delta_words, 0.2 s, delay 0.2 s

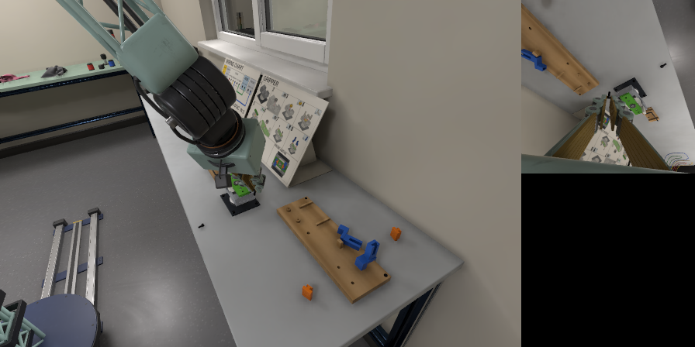R -50 409 526, 15 86 50, -95 0 30, 8. Base. Camera 557, -5 58 81, 100 8 0

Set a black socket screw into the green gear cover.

R left 22 down 7 away 24 tipaway 25 ccw 14 tipright 4 close 8 B500500500
